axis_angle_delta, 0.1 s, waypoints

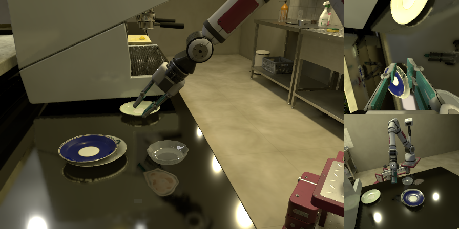R 426 -622 104, 29 -60 -75, -37 65 -67, 26. Camera 1027 -73 416, -74 -55 -38, -59 81 0

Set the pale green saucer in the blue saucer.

position: -10.4 -2.7 0.0; rotation: -0.67 -0.33 -0.67 13.9
